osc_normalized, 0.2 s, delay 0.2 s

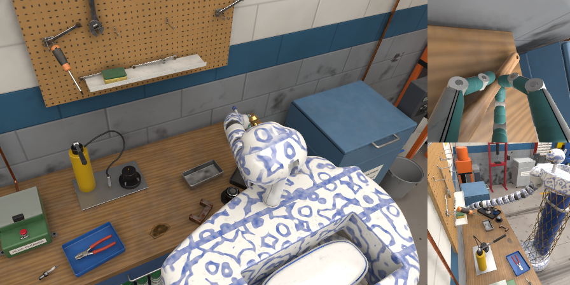R 965 -639 36, 36 -68 -64, -69 -65 32, 11, tips 0 -15 146, 6 4 142, -14 11 146. Camera -286 442 1487, 58 -40 -71, -50 -86 8

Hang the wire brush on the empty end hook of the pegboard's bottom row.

[-0.029, 0.000, 0.104, 0.000, 0.000, 0.000, 1.00, -0.006, 0.003, -0.009, 0.005, 0.006, 0.000, -0.002, -0.008, -0.005]
